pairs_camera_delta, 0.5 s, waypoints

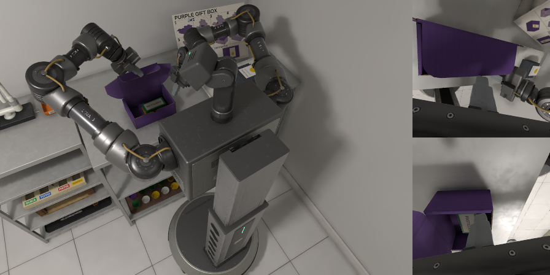R -153 -216 1336, -36 68 64, 65 67 -35, 0. L -288 -279 1204, 41 30 86, 76 -63 -14, 0. Base. Camera 1091, 3 -57 -82

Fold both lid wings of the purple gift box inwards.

R: position x=+39 y=-58 z=-3 rotation rx=+23.6 ry=-27.1 rz=-28.2 grip=+1 | L: position x=-124 y=+33 z=-25 rotation rx=+6.0 ry=-3.1 rz=+2.3 | base forward=+0 left=+0 turn_left=+0.0
